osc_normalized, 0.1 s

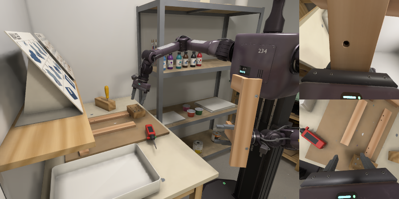R 537 -447 180, 30 0 -95, 53 -83 16, 70. L 346 60 170, 86 -51 1, -6 -8 99, 59. Base. Camera 861 525 574, -36 -86 -36, -92 39 -1

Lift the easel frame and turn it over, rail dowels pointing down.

[0.054, -0.131, -0.036, 0.049, -0.030, -0.130, -0.27, 0.013, 0.045, 0.000, 0.156, -0.089, 0.000, 0.10, 0.000, 0.000, 0.000]
